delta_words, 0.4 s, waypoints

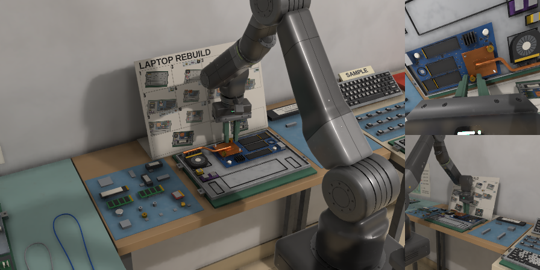R 82 794 1271, 0 100 0, -97 0 -26, 19. Base. Camera 835, 0 52 85, 100 1 0

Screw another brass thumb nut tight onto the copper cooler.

R cw 21 close 19 B500500500
